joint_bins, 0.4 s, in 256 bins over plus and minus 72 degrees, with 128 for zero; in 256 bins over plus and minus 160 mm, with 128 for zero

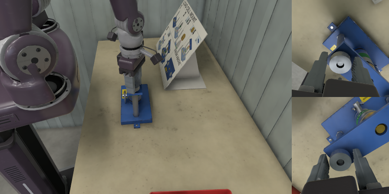R joints -21 8 40 116 0 16 -117, 314 -94 168, -1 0 -100, 68 74 0, 44. L joints -23 16 37 105 -1 22 40, 359 63 168, 0 0 -100, 29 -96 0, 44. Torso joints 804. Base. Camera 158 -638 618, 25 70 -67, 93 -36 -2

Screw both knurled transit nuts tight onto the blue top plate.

128 129 127 128 129 129 165 1 128 128 128 128 129 127 90 0 128 128 128 128
